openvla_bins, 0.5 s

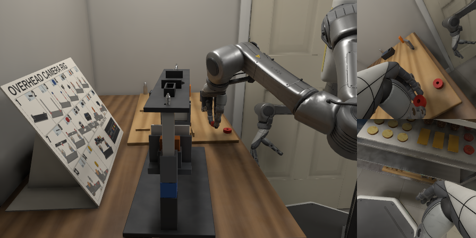R 426 191 1339, 52 85 -7, -81 52 28, 104, tips 9 -10 133, 25 112 135, 7 113 135, -11 113 131. L 118 8 913, 0 94 34, 14 33 -93, 19, tips 15 -29 134, 26 -65 135, 7 -64 135, -11 -45 61. Base. Camera 1177, 0 -94 -33

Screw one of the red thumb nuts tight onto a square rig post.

128 128 128 128 128 128 255 128 128 128 128 128 128 128 128 128 128 128 128 128 99 54 127 60 104 10 129 124 126 127 130 127 128 130 127 128 128 128 128 128 128
